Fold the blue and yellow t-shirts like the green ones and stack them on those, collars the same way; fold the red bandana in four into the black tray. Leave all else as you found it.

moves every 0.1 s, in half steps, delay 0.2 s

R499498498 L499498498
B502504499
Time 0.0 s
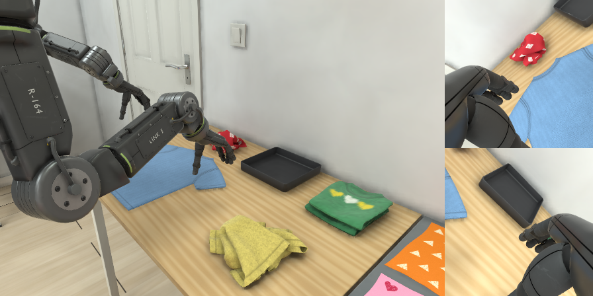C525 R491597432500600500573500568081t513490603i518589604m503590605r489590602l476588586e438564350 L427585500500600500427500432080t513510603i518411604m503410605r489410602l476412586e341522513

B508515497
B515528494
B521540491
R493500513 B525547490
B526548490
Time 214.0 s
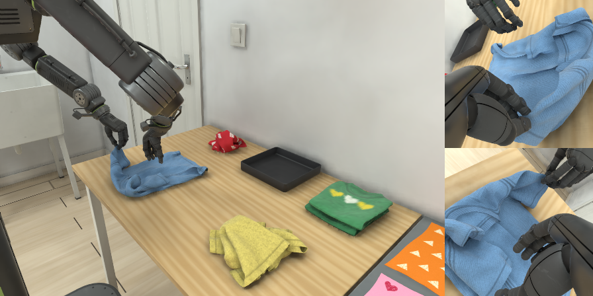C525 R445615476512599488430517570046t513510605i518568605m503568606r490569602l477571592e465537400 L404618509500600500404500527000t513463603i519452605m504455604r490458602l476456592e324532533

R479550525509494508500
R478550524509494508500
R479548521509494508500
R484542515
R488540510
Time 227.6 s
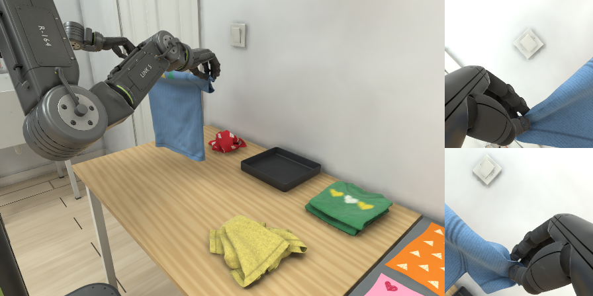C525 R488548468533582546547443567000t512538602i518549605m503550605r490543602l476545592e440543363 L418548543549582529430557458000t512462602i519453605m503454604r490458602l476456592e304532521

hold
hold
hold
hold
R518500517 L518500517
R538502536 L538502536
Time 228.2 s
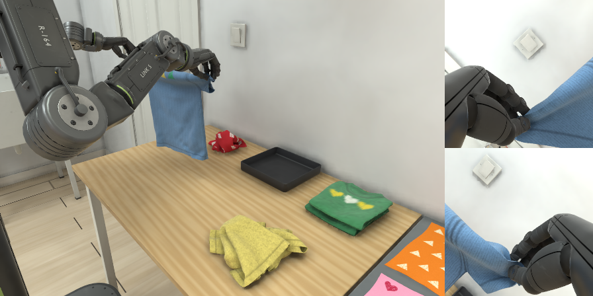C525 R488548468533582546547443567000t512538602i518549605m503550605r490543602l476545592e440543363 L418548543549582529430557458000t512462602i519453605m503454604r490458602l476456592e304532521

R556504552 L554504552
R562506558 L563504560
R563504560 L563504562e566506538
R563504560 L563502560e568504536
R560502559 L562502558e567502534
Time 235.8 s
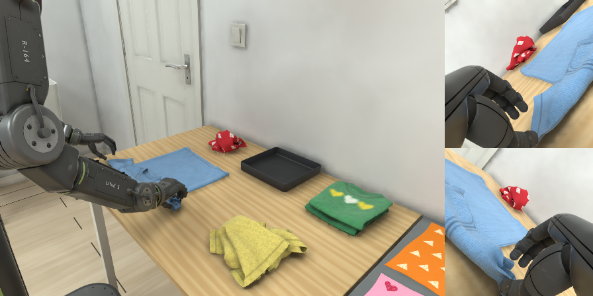C525 R461632443518590541536456582025t513520604i517558606m503558605r490559602l477560592e421549363 L391632519542589515415545471025t513480604i518442605m503441605r490442602l477439592e310550478

R504484484467500514500 L494484495487500533500
R504480484465498515500 L494480495486500536500
R500470500467498514500 L506470492487500533500
R495458518472500511500 L520458490490500528500
R492450534476500510500 L532450488491500526500
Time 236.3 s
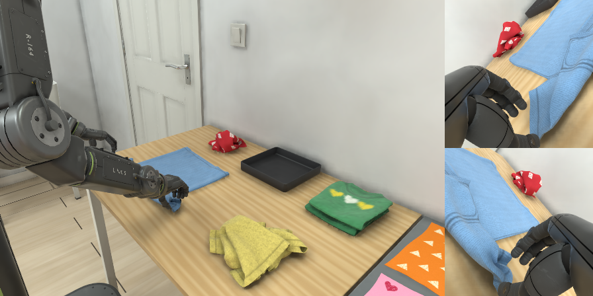C525 R462630441510597523538475589030t513518604i517561606m503561605r490561602l477562592e426545359 L390630518525597508409526469030t513482604i518439605m503439605r490439602l477437592e304546490

R490448543478500509500t500501500i500499500r500498500l500499500 L540450488493502523500t500499500r500502500l500501500
R491462553481500508500t500506499i500496499m500498499 L548464487493502519500t500494499i500503499m500502499l500502500
R491480559485500507500t500503500i500497500m500498500 L557482487494502514500t500497500i500503500m500502500l500501500
R491494566489498505500t500504500i500498500r500498500l500497500 L563496487493502513500t500496500i500502500m500501500r500502500l500503500
R492500568491498505500t501509498i500496499m500497500r500496500l500496500 L565500488495500510500t501492498i500504499m500502499r500503500l500504500
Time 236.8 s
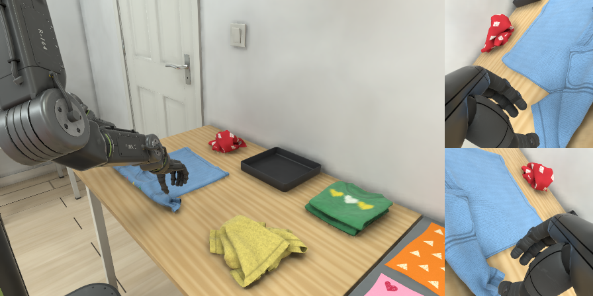C525 R461622446504600508540491591028t513519604i517560605m503561605r490560602l476562592e434543359 L396622516510599504406511468029t513481604i518440605m503440605r490440602l477438592e306541510

R492504568490498503500t500502500i500497500m500496500 L568502489497500509500t500498500i500503500m500504500r500503500
R492504568490500503500t500503499i500497499m500498499r500496500l500496499 L568504489497500509500t500497499m500501500r500504500l500504500
R492504568490500503500t499497501i500500501m500499500r500499500 L570504489497500509500t499503501i500499501m500500501r500501500l500502500
R492504568491500505500t500499500r500497500l500496500 L567504488497500509500t500499501i500504500m500504500r500504500l500504500
R492504568491500505500t500506499i500497500m500498500 L567504488497500509500i500504500e574518509
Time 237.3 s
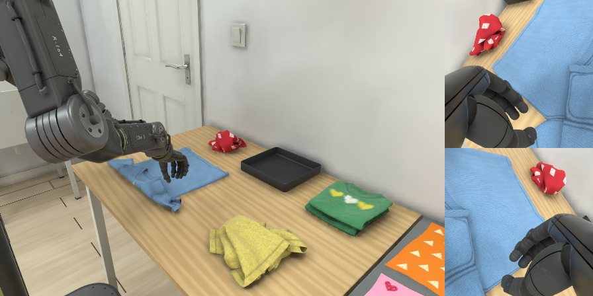C525 R459622460501600500539499592017t513526604i517555605m503556605r490555602l476556592e436548370 L410622514501600501405502467018t513475604i518444605m503443605r490445602l477443592e318545513

R491506566492500502500t500502501i500496500m500496501 L565506488497500509500t500497500m500505500e573514507
R490514555492500502500t500501500i500498499m500499500 L553514490497500509500t500495499i500503500m500501500e565514501
R490524543492500502500t501507498i500494498m500497499 L543524489t500499500i500501500m500501500
R491532532t500501500i500499500m500499500 L532532488498502507500t500495498i500503499m500501499
R489534526494500502500t501508498i500496499m500497499 L524534490t500501500i500499500m500501500
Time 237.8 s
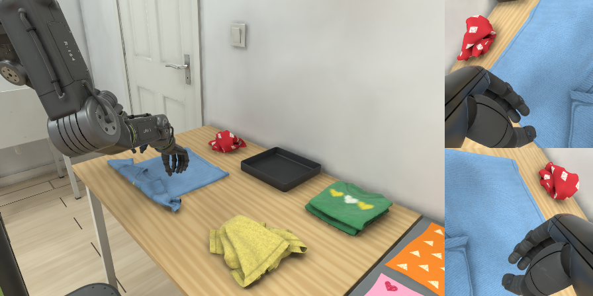C525 R458624473498600494539506592013t513527604i517552605m503554605r490552602l476553592e437553384 L422624511495600498406495467011t513472604i518449605m503447605r490448602l477446592e332549514

R493524517t501513495i500494498m500495498 L517524493499500504500i500499500
Rt500499500i500501500m500499500
Rt499492502i500504501 Lt500502501
Ri500505502
Rt499494502
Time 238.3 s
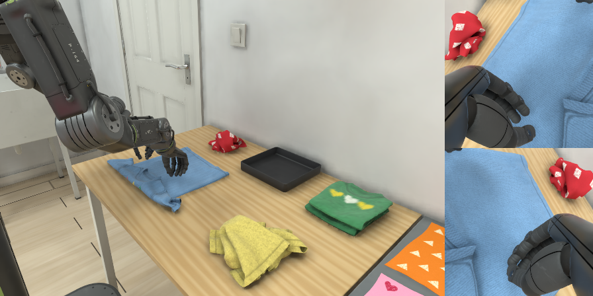C525 R457629477497600491539509591001t514536602i517548604m503550604r490552602l476553592e436554392 L426629510492600497406491468011t513472604i518448605m503448605r490448602l477446592e340551511

hold
R500500500 L499500498
R496508501504500499500 L499508496501500496500
R492516502510500497500 L500516494503500491500
R488522502511500496500 L500522492505500488500
R486524502513500494500 L499524490506500486500
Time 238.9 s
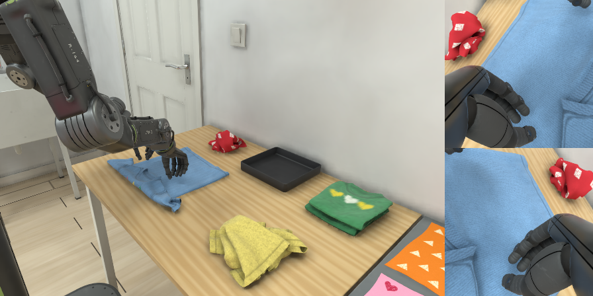C525 R457630477497600492539508592012t512527604i517552605m503551605r490552602l476553592e436554392 L426630510493600497406492468012t513473604i518448605m503448605r490448602l477446592e340551511

R486524502515500493500 L499524490506500486500
R484524501513500494500 L498522486504500486500
R481516493511500495500 L490518482503500491500
R476510482506500498500 L481510479
R471504475 L473504473
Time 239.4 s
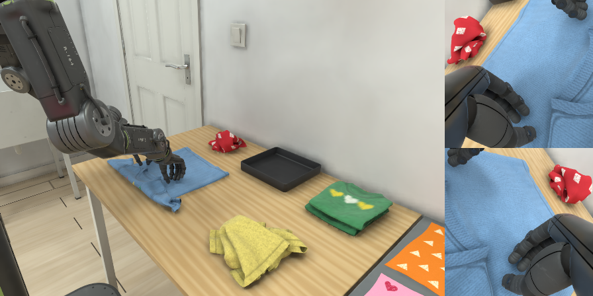C525 R454635478501600501540499592012t512527604i517552605m503551605r490552602l476553592e431556392 L426635508501600501405502468012t513473604i518448605m503448605r490448602l477446592e339554505

R470500472 L470500472
R470500472 L470498470
R470498472 L470498472
R470498470e482496470 L470498470
R467496466e481496466 L465496469
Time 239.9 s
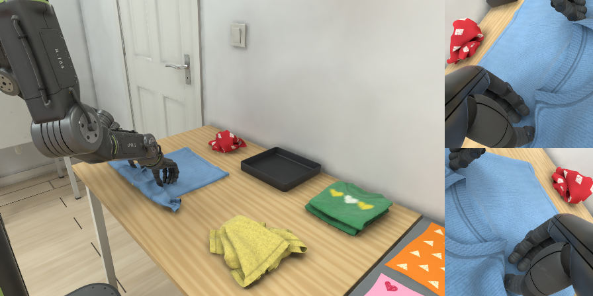C525 R449636474501600503539497592012t512527604i517552605m503551605r490552602l476553592e427556388 L422636503503600501405503468012t513473604i518448605m503448605r490448602l477446592e334554501

R466494464 L463494469
R466494464 L463494468
R466492464 L463494468
R467494466 L465494469
R475496474 L474494477
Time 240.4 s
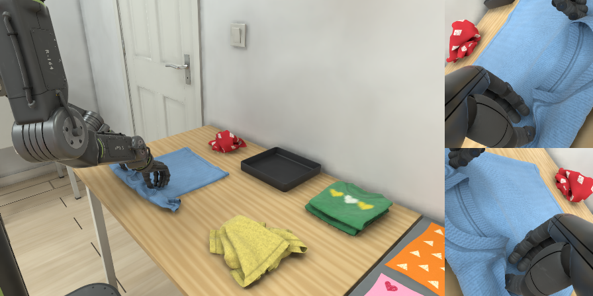C525 R443635468501600503540497592012t512527604i517552605m503551605r490552602l476553592e422556382 L415635497503600501405503468012t513473604i518448605m503448605r490448602l477446592e328554497

hold
R494498494
L497500499
hold
hold
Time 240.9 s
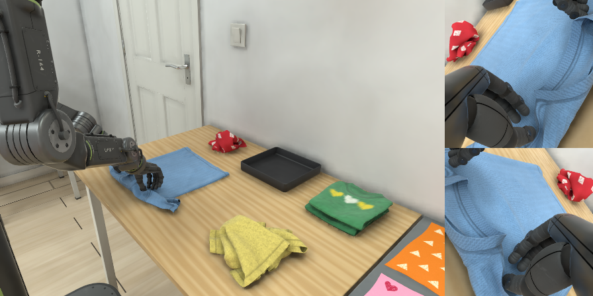C525 R439634464501600503539497592012t512527604i517552605m503551605r490552602l476553592e419555377 L411634494503600501405503468012t513473604i518448605m503448605r490448602l477446592e323554495

R491500490 L489500491
R481500481 L480500481e483496493
R473500473 L471500473e477496486
R469502468 L468500470e474494483
R467502468 L467502468e473494479
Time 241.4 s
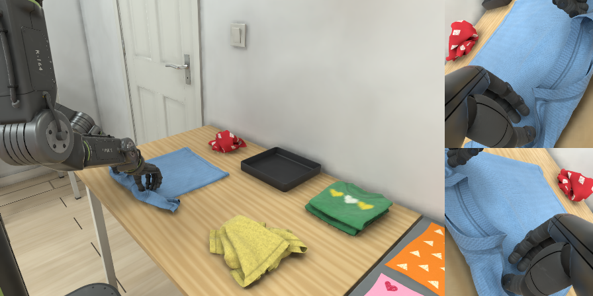C525 R438634463501600503539497592012t512527604i517552605m503551605r490552602l476553592e418555376 L409634493503600501405503468012t513473604i518448605m503448605r490448602l477446592e322553494

R467502468 L468502470
R467502468 L467502468
R469502468 L468500470
R469500468 L468500470
R470500470500498500500 L466500471500502500500
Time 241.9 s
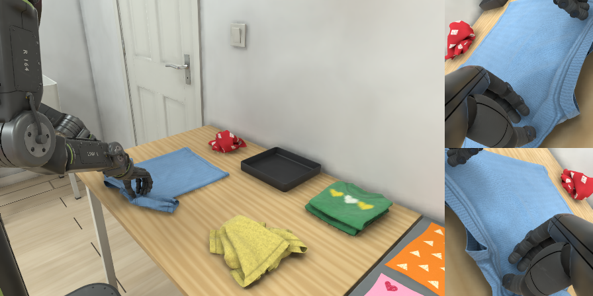C525 R431635457501600503540497592012t512527604i517552605m503551605r490552602l476553592e413553371 L403634487503600501405503468012t513473604i518448605m503448605r490448602l477446592e317552490

R468500470 L468500470
R467500468500496500500 L468500470500504500500
R468500470 L467500468
R469500468500496500500 L468500470500504500500
R469500468 L468500470
